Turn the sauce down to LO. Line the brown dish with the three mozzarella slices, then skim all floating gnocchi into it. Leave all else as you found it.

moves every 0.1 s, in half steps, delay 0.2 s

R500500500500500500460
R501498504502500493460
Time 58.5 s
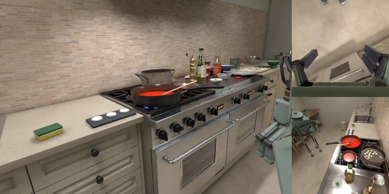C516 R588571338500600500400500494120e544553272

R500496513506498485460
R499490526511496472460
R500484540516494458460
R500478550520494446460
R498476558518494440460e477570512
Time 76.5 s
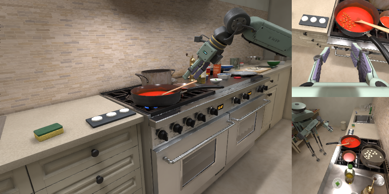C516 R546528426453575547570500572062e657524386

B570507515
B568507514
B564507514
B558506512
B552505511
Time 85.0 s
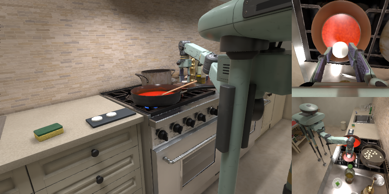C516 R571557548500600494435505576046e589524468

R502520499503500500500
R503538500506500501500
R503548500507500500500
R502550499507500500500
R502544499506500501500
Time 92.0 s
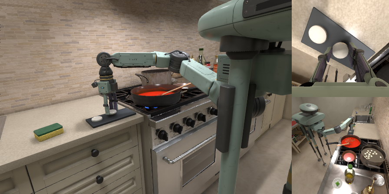C516 R453567440500600500533500594047e541517457

R556432566503500508500
R562448581504500505500
R565470591504500502500
R567488597
R569498603503500500500
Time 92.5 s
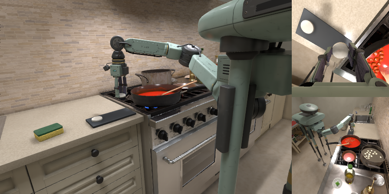C516 R466550456494600503533499594047e556510459

R567500604
R569500606504500499500
R569500606
R569502603504502499500
R575502604
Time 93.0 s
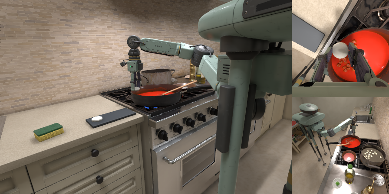C516 R484550483493600506532497595047e573512464

R579500596502500499500
R587500587
R596500579500500497500
R602500574
R604500570499500496500
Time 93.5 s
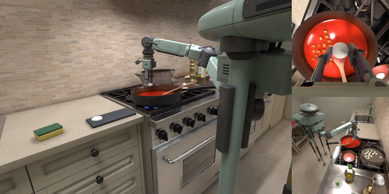C516 R504550508494600507533496594047e584515465

R603500568499500496500
R603500568499500496500
R603500568499500496500
R604504570498500497500
R598510569498500497500
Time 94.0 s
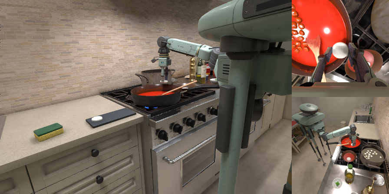C516 R531550526497600506533496594047e596517464

R586522566496500495500
R571530559496500495500
R547530543
R527522527499500498500
R512512513
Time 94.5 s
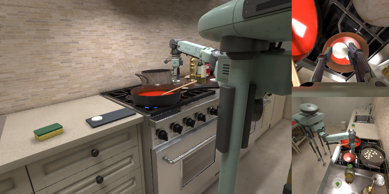C516 R554555542499600502533499595047e596520466

R505506506
R501502504
hold
hold
hold
